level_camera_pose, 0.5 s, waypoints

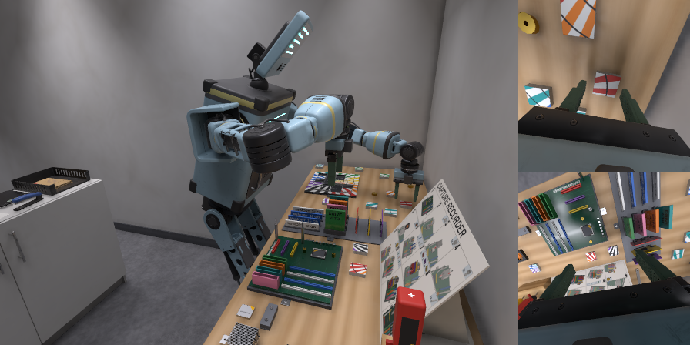R 221 325 850, -1 100 0, 41 0 91, 110. L 604 560 1145, -1 100 0, 89 1 -46, 62. Base. Camera 602, -2 34 94, 100 6 0
R555581463499600500541500591110 L651640536499600500589501454062 B500500500

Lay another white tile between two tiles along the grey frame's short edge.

R555581463500600500542500591110 L652641536500600500589500454062
